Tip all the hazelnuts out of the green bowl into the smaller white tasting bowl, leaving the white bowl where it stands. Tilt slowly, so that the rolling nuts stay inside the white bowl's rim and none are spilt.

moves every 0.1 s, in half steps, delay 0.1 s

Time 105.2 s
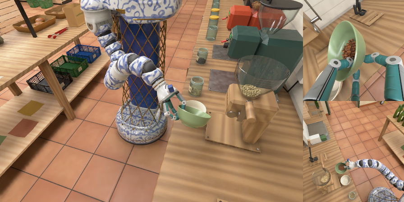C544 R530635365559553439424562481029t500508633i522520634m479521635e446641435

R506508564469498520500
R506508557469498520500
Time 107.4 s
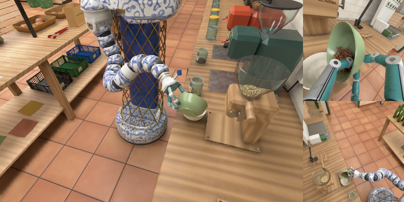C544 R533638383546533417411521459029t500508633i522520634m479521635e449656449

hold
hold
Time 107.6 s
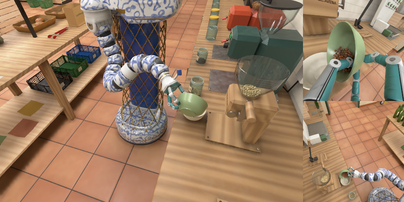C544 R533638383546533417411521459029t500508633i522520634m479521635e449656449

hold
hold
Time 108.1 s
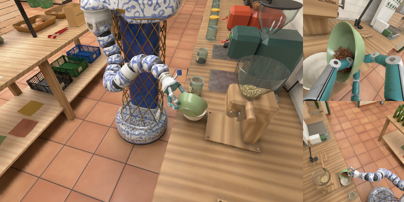C544 R533638383546533417411521459029t500508633i522520634m479521635e449656449

R506496506494508506500e534512513
R510494509493510509500e545512518
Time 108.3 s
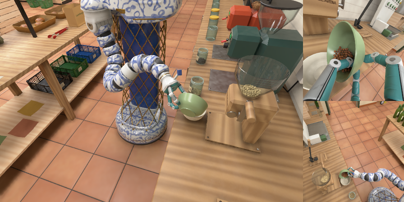C544 R533638383545533417411520460029t500508633i522520634m479521635e450656450

R510496511489510510500e539510520
R512496515487510511500e532508525
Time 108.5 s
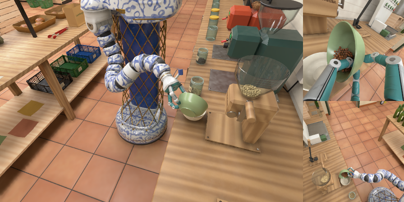C544 R533638383543532416410518461029t500508633i522520634m479521635e453657451

R509498514484508510500e525514523
R507496513484504510500e519518519
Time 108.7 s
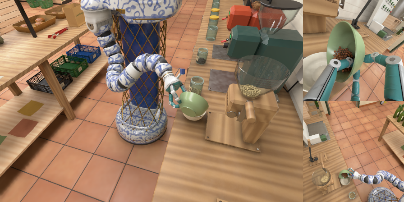C544 R534638384539531413408513464029t500508633i522520634m479521635e456658453

R507496513484502510500e515520518
R504496511484502510500e512520517
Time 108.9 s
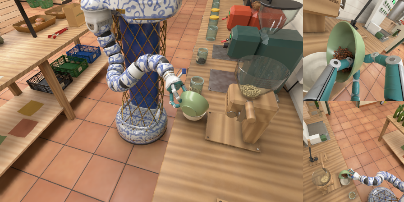C544 R535638385536528411407508465029t500508633i522520634m479521635e458659455

R506496511486502507500e514520516
R506494511487502507500e512518515
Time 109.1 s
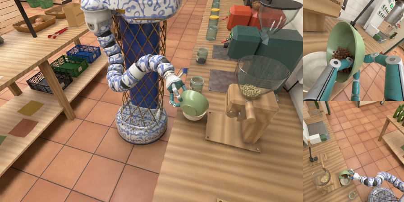C544 R535638386535525410406504465029t500508633i522520634m479521635e459661456

R505494509489502506500e508512512
R506496511489500506500e505506507
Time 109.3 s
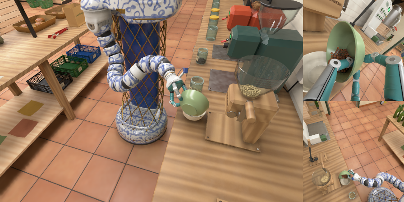C544 R536637387534522409406501465029t500508633i522520634m479521635e460663457

R503496509489500506500e503512509
R503496509489500506500e506516511
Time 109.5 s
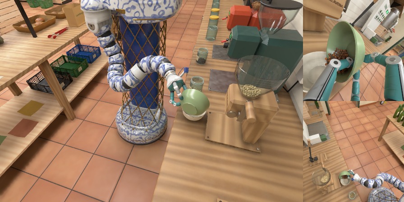C544 R536637387533521408406498466029t500508633i522519634m479521635e461663458

R505494509489500506500e513520512
R505494509489502506500e513516512
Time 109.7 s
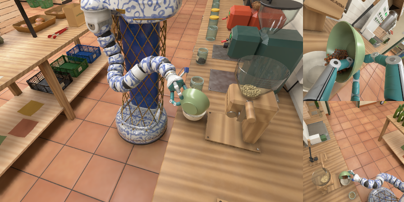C544 R536637388533519407406495466029t500508633i522519634m479521635e461664459

R505494509489502506500e508512512
R505494509489502504500
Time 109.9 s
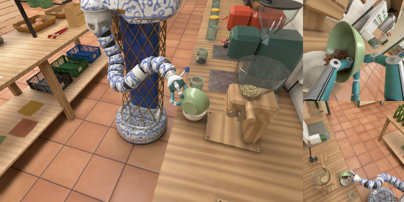C544 R537637388532517407406492466029t500508633i522519634m479521635e462666460

R505494509489500504500
R506494511489500506500e506514511
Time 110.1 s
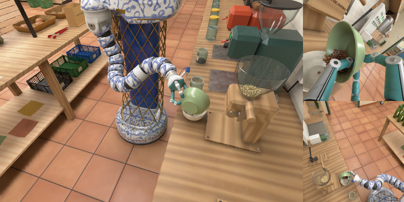C544 R537636389531514406406490467029t500508633i522519634m479521635e463667461

R504496511489500506500e510518511
R503496509489502506500e513518512
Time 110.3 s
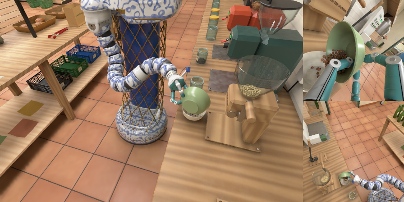C544 R538636389531512406406487467029t500508633i522519634m479521635e463667461

R503498508489502506500e506516511
R505498509489502506500
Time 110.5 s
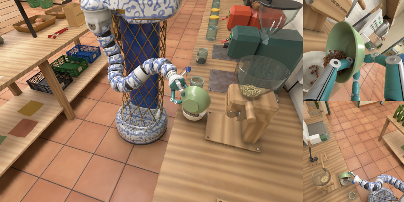C544 R538636390531510405407485468029t500508633i522520634m479521635e464669462

R505498509489500506500
R506496511489500504500
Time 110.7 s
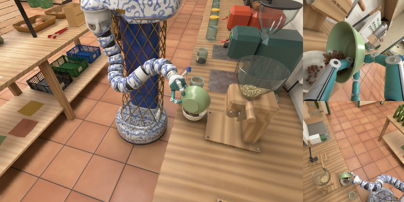C544 R538636390530508405407482469029t500508633i522519634m479521635e464670463

R505496509489500504500
R505496509489500506500e505514509
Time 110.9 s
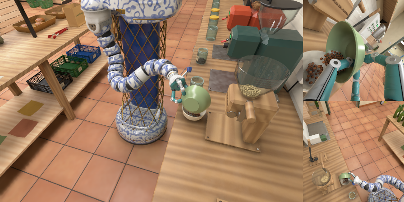C544 R539636391530505405407479470029t500508633i522520634m479521635e464671464

R505498509489500506500e508518510
R505498509489502506500e511520513
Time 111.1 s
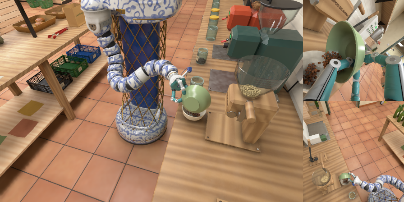C544 R539635392530503405407477470029t500508633i522520634m479521635e464671464

R503498509489502506500e506516511
R503498509489502506500e503512509
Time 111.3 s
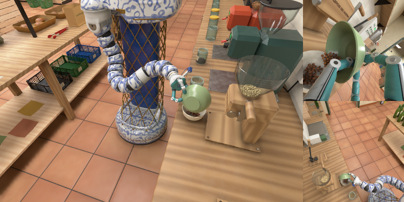C544 R539635392530501405408474471029t500508633i522520634m479521635e465673465

R503498509489502506500
R505498509487502507500
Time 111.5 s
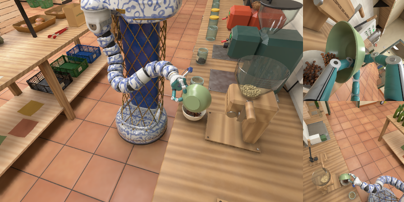C544 R540635393529498404408472472029t500508633i522520634m479521635e465674466

R506498511487500507500
R506498511487500507500e501518508
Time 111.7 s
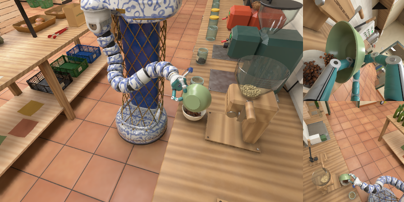C544 R540635394529496404409469474029t500508633i522520634m479521635e465675467

R505498509489500506500e506522511
R505500509489500506500e510522509
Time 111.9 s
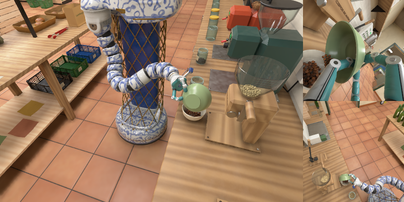C544 R540635394529493405409466475029t500508633i522520634m479521635e465676467

Re507518508
hold
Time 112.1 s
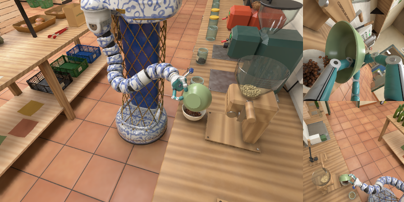C544 R541635395529491405410464476029t500508633i522520634m479521635e466678468

hold
hold
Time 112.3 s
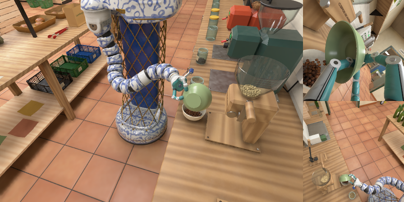C544 R541635395529490405410463477029t500508633i522520634m479521635e466679469

hold
hold
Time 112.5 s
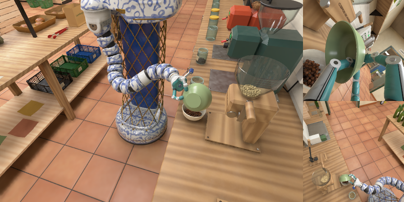C544 R541635395529490405410463477029t500508633i522520634m479521635e466679469

R501498502
hold
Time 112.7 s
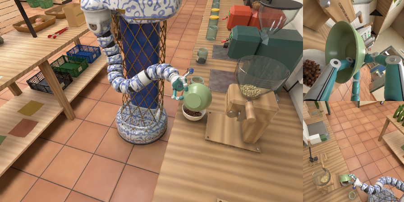C544 R541635395529490405410463477029t500508633i522520634m479521635e466679469

hold
hold
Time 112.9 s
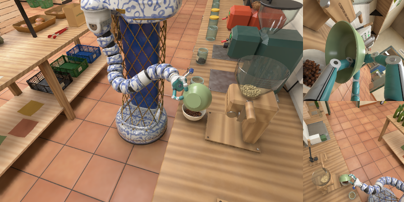C544 R541635395529490405410463477029t500508633i522520634m479521635e466679469

hold
R500498500501500497500
R497496499505500496500
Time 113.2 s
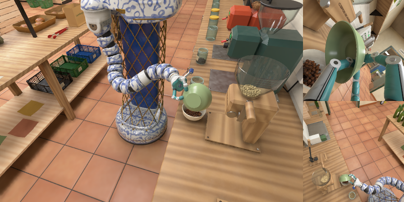C544 R541635395529490405410463477029t500508633i522520634m479521635e466679469

R495494491512500492500
R491492486521498486500
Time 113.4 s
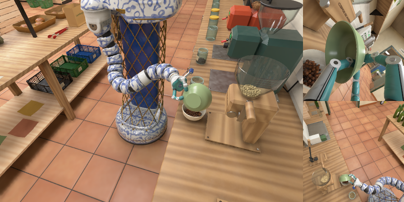C544 R541635395529490405410464476029t500508633i522520634m479521635e466679469

R487490481527498482500
R486490478533498480500
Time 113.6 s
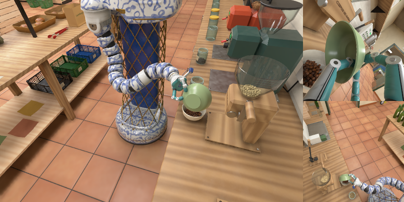C544 R540635394529494404409468474029t500508633i522520634m479521635e467678468

R483490476536498477500e522468479
R482494474540498475500e520468478
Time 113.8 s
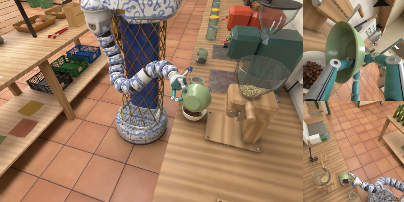C544 R539634392530502404407476471029t500508633i522520634m479521635e469677467

R483494476539498473500e521466476
R483496476540500475500
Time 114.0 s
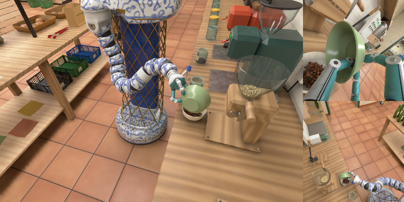C544 R538634390531511405406486468029t500508633i522520634m479521635e470674465

R486498478538500476500
R486498478538500476500
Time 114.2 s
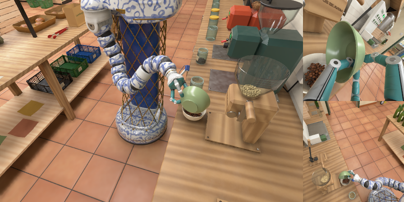C544 R536634388532519407406497467029t500508633i522520634m479521635e472671463

R486496478540500475500
R486496478540500475500
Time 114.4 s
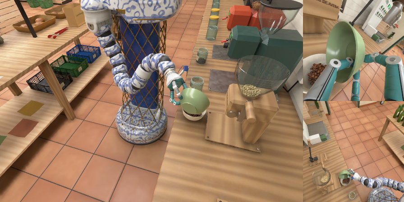C544 R535635386534527410406507467029t500508633i522520634m479521635e474669462

R486496478540500475500
R488490477540500475500
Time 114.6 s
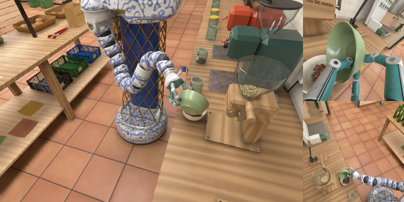C544 R534635384536536414407518469029t500508633i522520634m479521635e476665460

R487490471540500475500e508448457
R487490462540500475500
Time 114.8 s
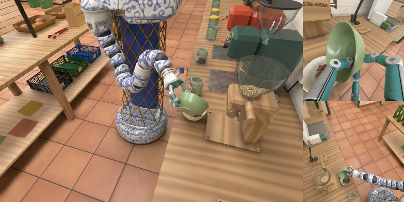C544 R533635381539542418409528471029t500508633i522520634m479521635e478662457

R489488451539500473500
R490484442539500473500
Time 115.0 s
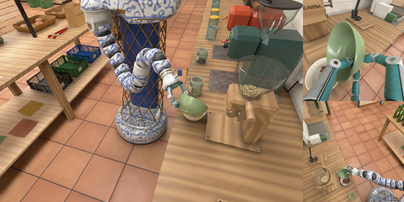C544 R532635378542549424411538475029t500508633i522520634m479521635e478657453

R492486431539500473500
R493486420539500473500
